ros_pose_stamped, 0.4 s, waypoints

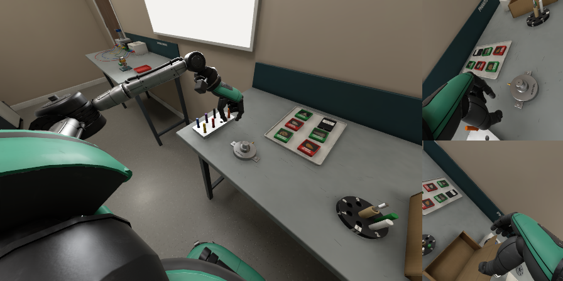R 419 -356 1252, 0 0 -100, 100 -1 0, 70, tips 15 4 125, 21 89 126, 4 89 125, -12 90 122, -27 88 109. L 506 230 970, 1 -2 -100, -56 83 -2, 15, tips 15 -26 124, 15 -69 126, 6 -43 74, -10 -40 66, -22 -39 60. Base. Head 33 40. Camera 127 46 1293, 55 42 -72, 54 -84 -7
right_pose: {position: {x: 0.4191, y: -0.3561, z: 1.2517}, orientation: {x: -0.710, y: -0.704, z: -0.002, w: 0.001}}
right_gripper: {position: 0.0699}
right_thumb: {thumb_x: 0.0146, thumb_y: 0.0042, thumb_z: 0.1248}
right_index: {index_x: 0.0210, index_y: 0.0893, index_z: 0.1258}
right_middle: {middle_x: 0.0041, middle_y: 0.0888, middle_z: 0.1254}
right_ring: {ring_x: -0.0124, ring_y: 0.0903, ring_z: 0.1217}
right_little: {little_x: -0.0268, little_y: 0.0883, little_z: 0.1094}
left_pose: {position: {x: 0.5061, y: 0.2299, z: 0.9699}, orientation: {x: -0.290, y: 0.957, z: -0.008, w: 0.001}}
left_gripper: {position: 0.0154}
left_thumb: {thumb_x: 0.0152, thumb_y: -0.0255, thumb_z: 0.1242}
left_index: {index_x: 0.0154, index_y: -0.0685, index_z: 0.1256}
left_middle: {middle_x: 0.0062, middle_y: -0.0433, middle_z: 0.0738}
left_ring: {ring_x: -0.0101, ring_y: -0.0401, ring_z: 0.0660}
left_little: {little_x: -0.0217, little_y: -0.0387, little_z: 0.0596}
base: {forward: 0.0000, left: 0.0000, turn_left: 0.000}
head: {pan: 0.576, tilt: 0.698}

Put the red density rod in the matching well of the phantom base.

right_pose: {position: {x: 0.4191, y: -0.3560, z: 1.2517}, orientation: {x: -0.710, y: -0.704, z: -0.002, w: 0.001}}
right_gripper: {position: 0.0703}
right_thumb: {thumb_x: 0.0146, thumb_y: 0.0038, thumb_z: 0.1248}
right_index: {index_x: 0.0210, index_y: 0.0895, index_z: 0.1258}
right_middle: {middle_x: 0.0040, middle_y: 0.0891, middle_z: 0.1254}
right_ring: {ring_x: -0.0125, ring_y: 0.0901, ring_z: 0.1217}
right_little: {little_x: -0.0275, little_y: 0.0913, little_z: 0.1083}
left_pose: {position: {x: 0.5288, y: 0.3201, z: 0.9622}, orientation: {x: -0.325, y: 0.946, z: -0.003, w: 0.003}}
left_gripper: {position: 0.0153}
left_thumb: {thumb_x: 0.0153, thumb_y: -0.0253, thumb_z: 0.1243}
left_index: {index_x: 0.0153, index_y: -0.0679, index_z: 0.1248}
left_middle: {middle_x: 0.0062, middle_y: -0.0434, middle_z: 0.0741}
left_ring: {ring_x: -0.0101, ring_y: -0.0402, ring_z: 0.0660}
left_little: {little_x: -0.0215, little_y: -0.0387, little_z: 0.0596}
base: {forward: 0.0000, left: -0.0001, turn_left: 0.000}
